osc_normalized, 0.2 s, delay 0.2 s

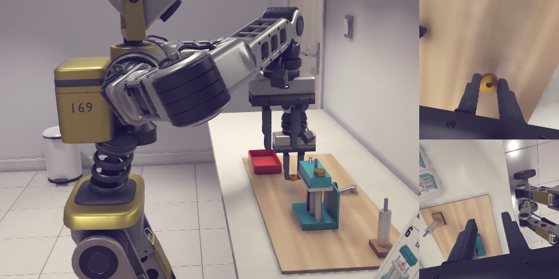R 317 -266 293, 0 0 -100, -100 0 0, 37. L 440 186 53, 0 0 -100, -100 0 0, 25. Base. Camera 140 -1178 581, 5 96 -29, 100 -6 -3

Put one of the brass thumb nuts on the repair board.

[0.000, 0.000, 0.000, 0.000, 0.000, 0.000, 0.33, 0.001, 0.000, -0.053, 0.000, 0.000, 0.000, 1.00, 0.000, 0.000, 0.000]
